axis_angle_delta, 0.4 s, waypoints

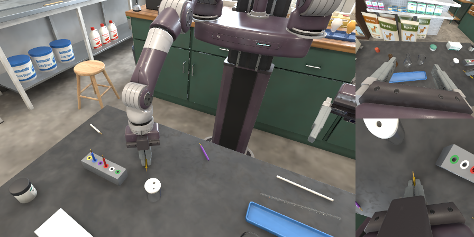R 612 -143 14, 11 9 -99, 57 -82 -1, 7. L 560 294 249, 85 -17 -49, -22 -98 -4, 94. Camera 941 133 542, -68 -34 -65, -46 89 1

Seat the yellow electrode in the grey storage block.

right position: 0.0 0.2 0.0; rotation: -0.10 0.14 0.98 17.4; gripper: 0.8
left position: 0.0 0.0 0.0
